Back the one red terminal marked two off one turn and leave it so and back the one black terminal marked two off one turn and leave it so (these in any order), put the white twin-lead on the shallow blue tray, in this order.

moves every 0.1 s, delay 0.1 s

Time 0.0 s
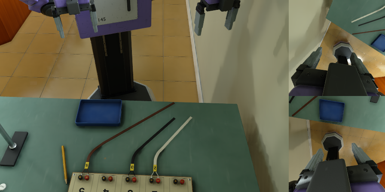C548 R450614427500600500404500471094e372575456 L555611425500600500404500471094e564568508

hold
B503500495
B510500483
B521499466
R499501497 L499501496 B531499450
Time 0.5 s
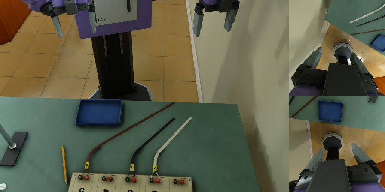C548 R446613425500600499403500475094e370575456 L552610418500600499403500476094e564568499

R498502496 L498502495 B538498438
L498501496 B543497431
B544497428
B543497432
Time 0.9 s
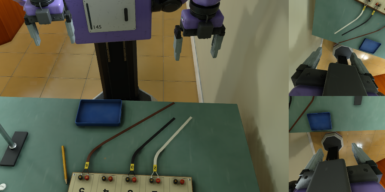C548 R429614412500600500400500494094e360575458 L531611385500600500400500494094e559568463

B538498439
B532498450
B522499465
L501499503 B511500482
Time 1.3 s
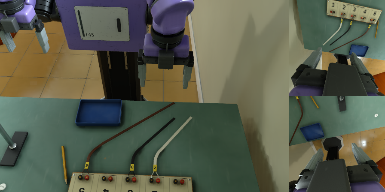C548 R414614405500600500400500509094e353575461 L511611362500600501400500509094e550568436

hold
R503498503 L504498504
L503499502
hold
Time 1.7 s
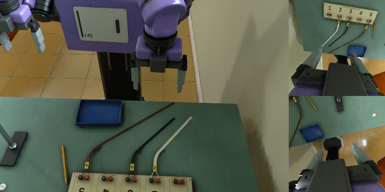C548 R414614406500600500400500510094e353575461 L511611363500600500401500510094e550568435

hold
hold
hold
hold
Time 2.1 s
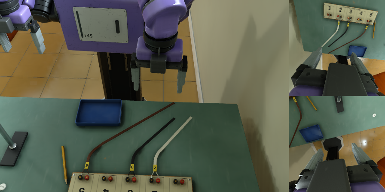C548 R413614405500600500400500510094e353575461 L510611362500600500401500510094e550568435

hold
L499507495500509500460
L498515489500519500460
L497526481500533500460
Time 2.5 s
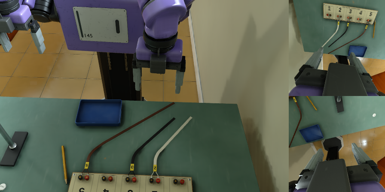C548 R413614405500600500400500510094e353575461 L510612361500600500402500517055e550569434

L495535474500545500464
L494541469500552500500e502533467
L494543467500556500500e501537466
L494544467499557500500
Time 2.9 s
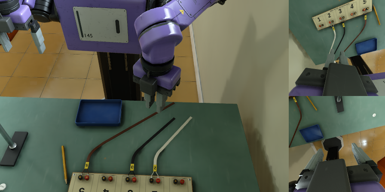C548 R413614405500600500400500510094e353575461 L508624353500600501423500564019e550578424

L494544467499557501500
L494545468499557501500
L494545469499557500500
L495546471499557500500e490539475
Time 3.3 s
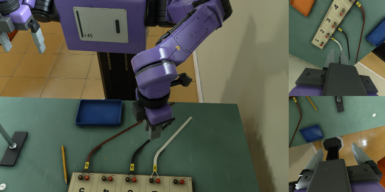C548 R413614405500600500400500510094e353575461 L506638342500600501475499597019e548589415

L495546473499557500500e489539477
L496548477499557500500e492539481
L496549481499556500500e493536485
L497546487499551500500e497532489
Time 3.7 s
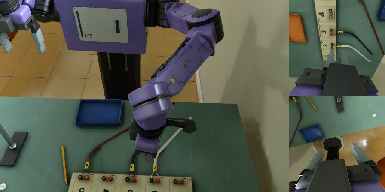C548 R413614405500600500400500510094e353575461 L505653335500600501537499593019e544601408

L498540491499545500500
L499532494499536500500
L499524496499527500500
L499515498499516500500
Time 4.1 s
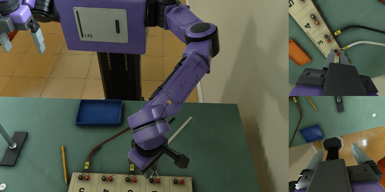C548 R413614405500600500400500510094e353575461 L504665332500600500573500568019e544609406

L499507499500508500500
hold
L500500500
hold
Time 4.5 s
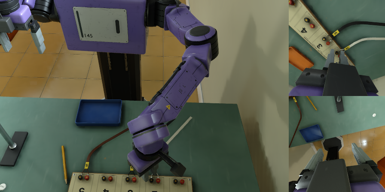C548 R413614405500600500400500510094e353575461 L504666332500600500578500563019e544610406

hold
L501505501500502501500
L502510502500504501500
L502514502500507500500
L502514502500510500500
L502512501500514500500
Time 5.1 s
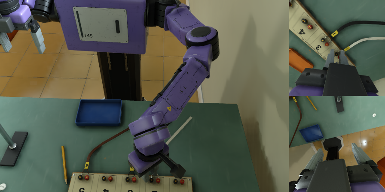C548 R413614405500600500400500510094e353575461 L505669332500600500581500559019e545611406

L502509501499517500500
L501506501500514500500
hold
L500501500500503500500
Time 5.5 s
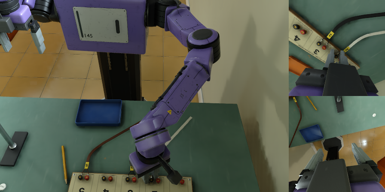C548 R413614405500600500400500510094e353575461 L505672333500600500589500546019e546613406

hold
hold
hold
L500499500500500500481
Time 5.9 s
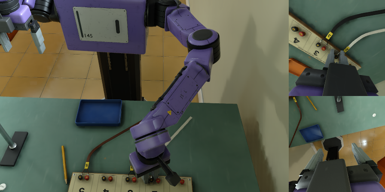C548 R413614405500600500400500510094e353575461 L505673333500600500590500544019e546613406

hold
L500499500
hold
L499499499500487500500e500501501
L497499498500465500500
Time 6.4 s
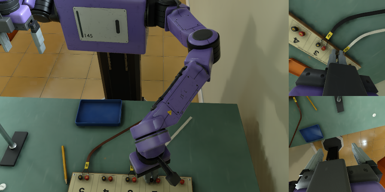C548 R413614405500600500400500510094e353575461 L505672333500600500589500546011e546613406

L496499496500443500500
L496499494500430500500e489491499
L497499493500425500500e487491498
L498499493500423500500e487492498
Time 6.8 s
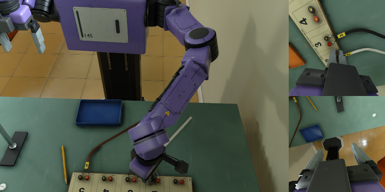C548 R413614405500600500400500510094e353575461 L504672331500600500541500591011e543611405

L500499492500423500500e486491498
L501499492500422500500e487493498
L503499493500422500500
L505499494500422500500
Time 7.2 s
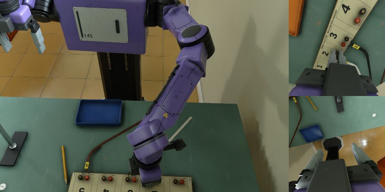C548 R413614405500600500401500510094e353575461 L504672328499600500458500591011e538608405

L505499496500435500500
L504499498500458500500
hold
hold
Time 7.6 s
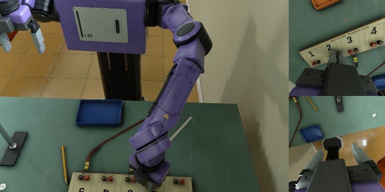C548 R413614405500600500400500510094e353575461 L505672327499600499416500554011e536606405

hold
hold
L500499501500500500510
L500499501500500500508
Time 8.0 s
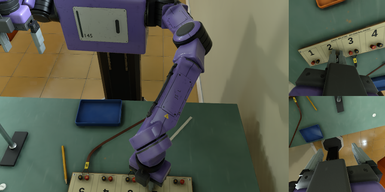C548 R413614405500600500400500510094e353575461 L505672327499600499415500552012e536606405

hold
L500500500
L500501500501505500500
L498501501500524499500
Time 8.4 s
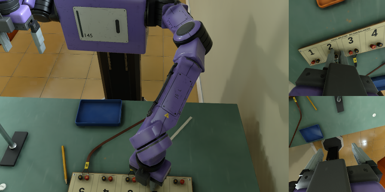C548 R413614405500600500400500510094e353575461 L505672327499600500415500553019e536606405

L496500504500547499500e506507500
L495500506500565500500
L496500507500574500500
L498500507500576500500
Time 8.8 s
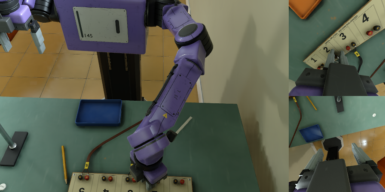C548 R413614405500600500400500510094e353575461 L504672329500600500458500591019e538608405

L499500507500577500500e513509502
L501500508500577500500e514509502
L503500508499578500500e516511501
L505499507499578500500e516509503
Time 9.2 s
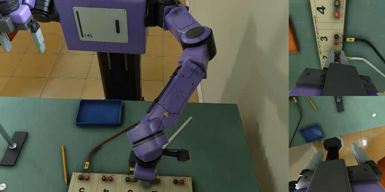C548 R413614405500600500400500510094e353575461 L504672331500600500541500591019e543611405

L505500506499574500500e514509503
L504499504500554500500e509509502
L502500502e504505501
L501500500500512500500
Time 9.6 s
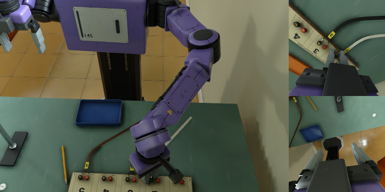C548 R413614405500600500400500510094e353575461 L505672333500600500588500547019e546614406

hold
L500500500
hold
L500500500500500500481
hold
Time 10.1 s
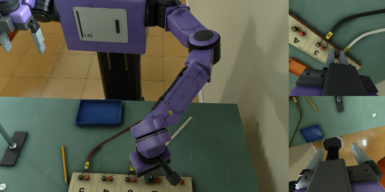C548 R413614405500600500400500510094e353575461 L505672333500600500590500544019e546613406

hold
hold
L499500500500487500500
L497500498500464500500
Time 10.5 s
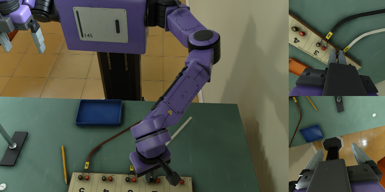C548 R413614405500600500400500510094e353575461 L505672333500600500589500546011e546613406

L496500497500443500500e491491498
L496500495500430500500e488492497
L496500494500425500500e486492496
L498500493500423500500e486492497
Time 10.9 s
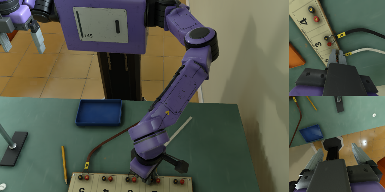C548 R413614405500600500400500510094e353575461 L504672331500600500541500591011e543611405

L499500492500422500500e485493497
L501500492501422500500
L503500493500422500500
L504500494500423500500
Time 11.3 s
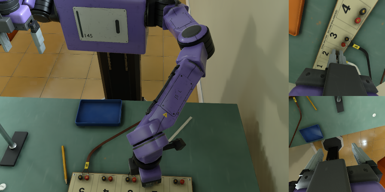C548 R413614405500600500400500510094e353575461 L504672329500600500458500591011e538608405

L505500495500435500500
L503500498500458500500
hold
hold
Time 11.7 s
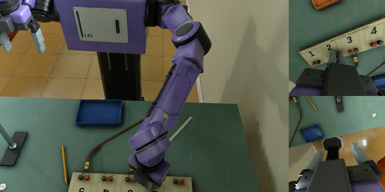C548 R413614405500600500400500510094e353575461 L505672327500600500416500554011e536606405

hold
hold
L500500501500500500510
L500500501500500500508
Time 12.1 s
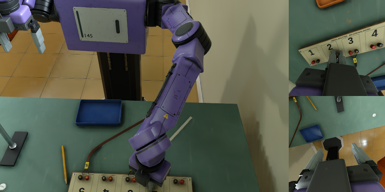C548 R413614405500600500400500510094e353575461 L505672327500600500415500552019e536606405

L500500500
hold
L499500500500505500500
L498500502500524500500e505505500
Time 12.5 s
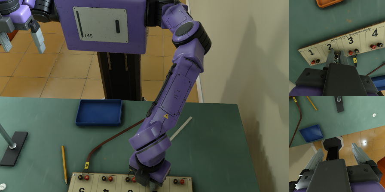C548 R413614405500600500400500510094e353575461 L505672327500600500415500553019e536606405

L497500504500547500500
L496500505500565500500
L497500507500574500500
L498500507500576500500e513508502
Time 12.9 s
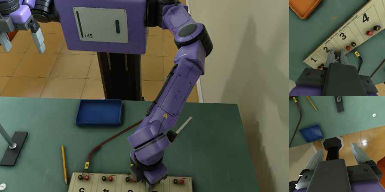C548 R413614405500600500400500510094e353575461 L504672329500600500458500591019e538608405

L499500508500577500500e514508502
L501500508499577500500e517511502
L502500508499578500500
L504499507499578500500
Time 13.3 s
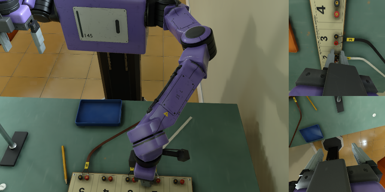C548 R413614405500600500400500510094e353575461 L504672331500600500541500591019e543611405

L505500505500574499500
L504500503500554499500
hold
L501500501500512500500
